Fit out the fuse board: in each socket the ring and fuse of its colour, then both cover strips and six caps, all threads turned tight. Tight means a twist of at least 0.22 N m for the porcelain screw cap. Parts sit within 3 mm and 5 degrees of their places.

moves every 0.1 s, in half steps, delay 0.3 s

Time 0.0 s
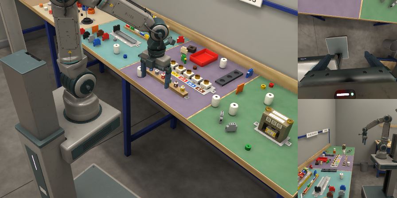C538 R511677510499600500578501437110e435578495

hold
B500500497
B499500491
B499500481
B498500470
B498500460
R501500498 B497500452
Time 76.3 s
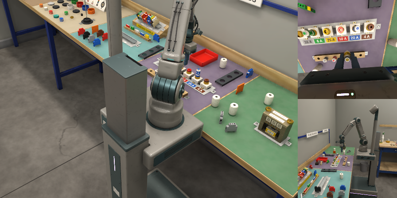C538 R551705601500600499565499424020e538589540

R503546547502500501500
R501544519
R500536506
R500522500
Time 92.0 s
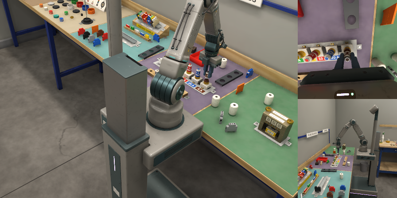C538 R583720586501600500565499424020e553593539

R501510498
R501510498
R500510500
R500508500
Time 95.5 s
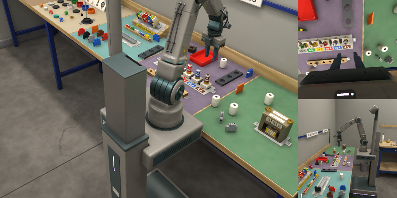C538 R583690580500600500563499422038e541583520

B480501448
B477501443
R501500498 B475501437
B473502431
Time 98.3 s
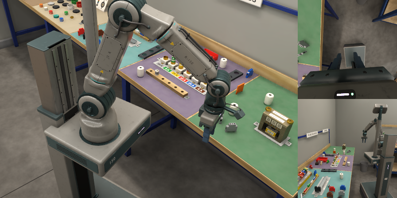C538 R558690445500600499447499415038e488583464

B462499545
R498498506 B452498559
B444497566
B438496572
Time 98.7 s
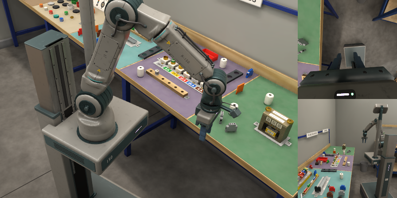C538 R553690452500600500450500413038e480583471

B435495575
R500500500500498500500 B434494573
B436495569
B441495562
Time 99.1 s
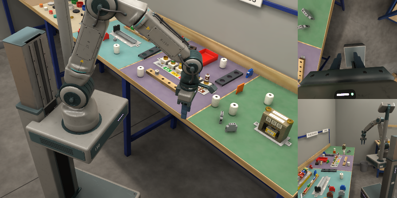C538 R532690489500600499469499405038e459583490

B449496554
B459496544
B469497530
R503500497 B481498516
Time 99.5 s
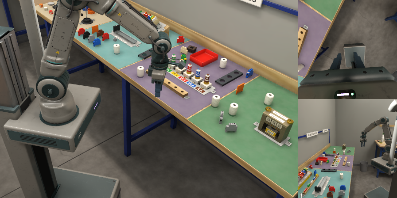C538 R506690517500600499488499401038e435583505

R504500495500502500500 B494498504
B506498505
B517498517
R499502502 B526499534
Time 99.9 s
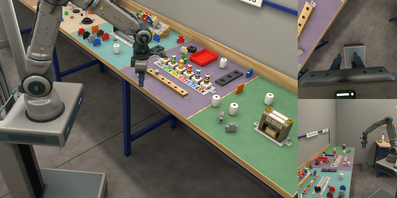C538 R496690525500600499494499400038e425583509

B535500551
B542501562
R501500502 B549502569
B555503576
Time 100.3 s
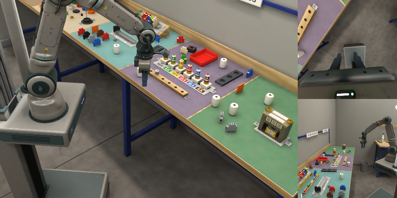C538 R503690530500600499498499400038e435583512

R501500502500498500500 B561504581
B564505585
B565506587
B565506586
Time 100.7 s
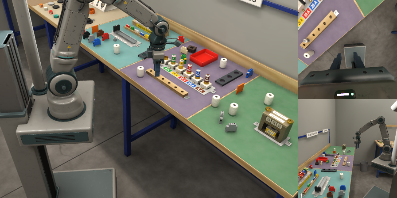C538 R519690557500600499520499402038e455583522

B564506582
B562506577
B558505572
B552505563
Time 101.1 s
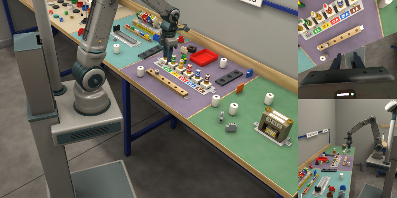C538 R529690586501600500541499409038e476583541

B544504553
B536503542
B527503529
R501500498 B518502519
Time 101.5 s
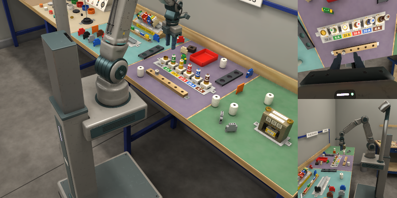C538 R533690619500600500561499421038e490583560

B508502507
R501498496500502500500
hold
hold
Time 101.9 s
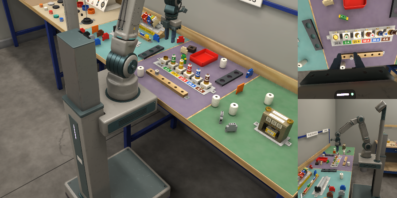C538 R533691629501600499566499425038e494583567

hold
hold
hold
hold
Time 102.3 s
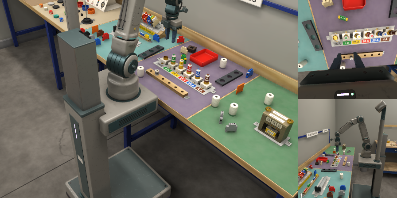C538 R534690628501600499565499424038e494583567

hold
hold
R480504519500502500504 B500500500
R459508542
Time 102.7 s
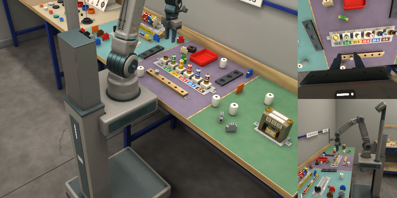C538 R533690628501600499565499424038e494583567

R440510564500502500500
R429512575500504500500
R420514585
R414516590500502500500
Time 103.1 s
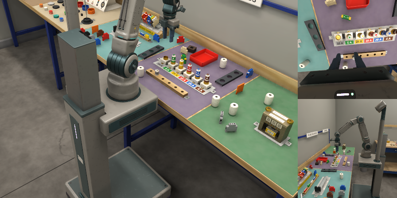C538 R528691634501600499564499424042e493584571

R414516592500504500500
R414516592
R412516589501502502500
R414516590502502501500
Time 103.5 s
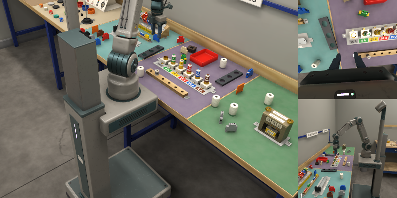C538 R511694652501600499563498422042e491589584

R414516590502504501500
R414516590
R414516590500504500500
R416516591
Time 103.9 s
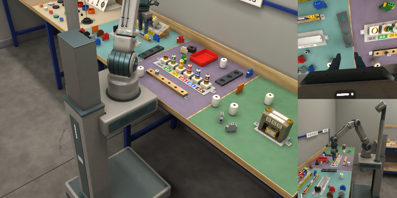C538 R490698674501600499560499420042e486597598

R414516590502502501500
R414516590502502501500
R417520589502504501500
R419528587
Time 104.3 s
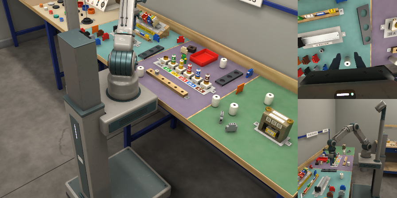C538 R473701691501600498559498419042e477611613

R434544573501504502500
R449558554
R472558534502502501500
R487550515502502501500
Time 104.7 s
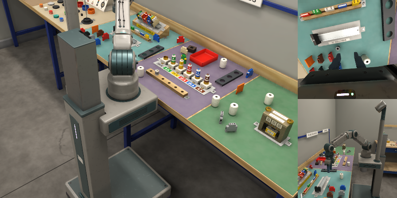C538 R455706710501600499557498418042e467634627

R496538505502502501500
R500528500
R500514500
hold
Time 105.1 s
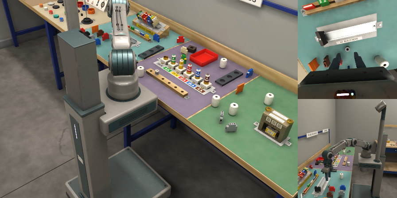C538 R450719716500600499555499417042e465646631

hold
hold
R499514496
R496530491
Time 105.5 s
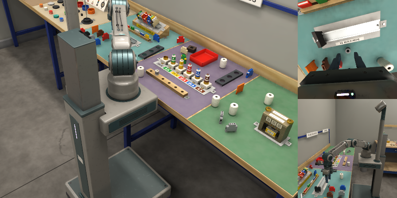C538 R450721716500600499555499417042e464646631

R496542493
R497544497
R499542498
R501534498
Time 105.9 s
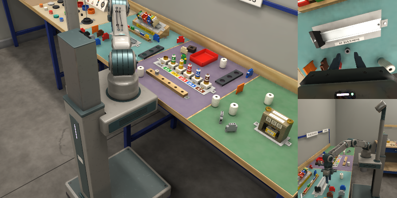C538 R449726715500600500555499417042e464647631

R501524498
R500516500
R500508500
hold
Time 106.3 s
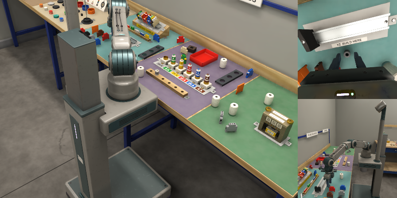C538 R449734715500600499555499417042e464650632

hold
R500500500500502500460
R500500500500502500460
R500500500500500500469
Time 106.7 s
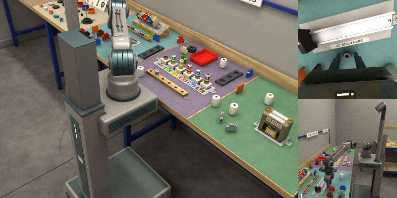C538 R449735715500600500555499417042e464651632

hold
R500496500
R500472500
R502442499
R508412494
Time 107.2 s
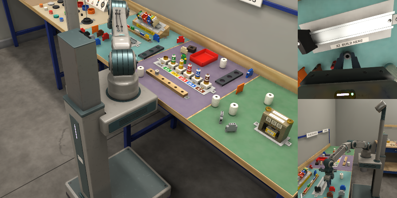C538 R449735715500600499555499416022e464651632

R516398486
R541404466
R568426444
R587456429
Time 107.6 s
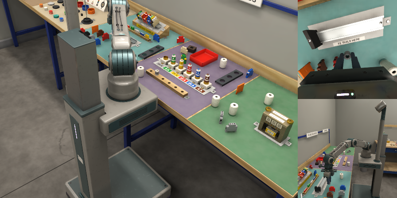C538 R450721714500600500555500416022e465640629

R595482421
R598498420
R600500418
R600500418
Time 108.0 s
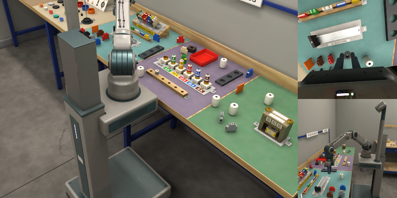C538 R465708702500600500555500416022e475618618

R600498418
R600498420
R600500420
R600500418499500498500
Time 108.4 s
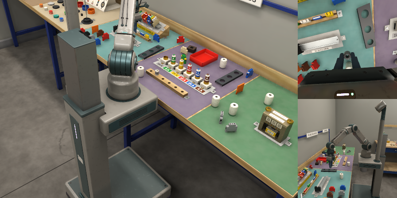C538 R486708684500600500555500416022e486605607

R600500418
R598500420
R597506422
R587522429
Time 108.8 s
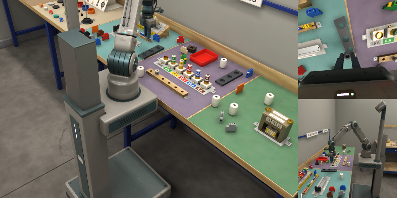C538 R511708665501600500555499416022e494598596

R570540443
R545548465
R524548482
R509538492
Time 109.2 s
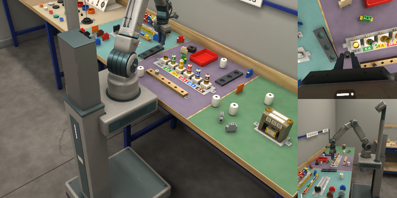C538 R527711651500600500555499416022e502596590

R501528498
R500514500
R500506500
R500500500
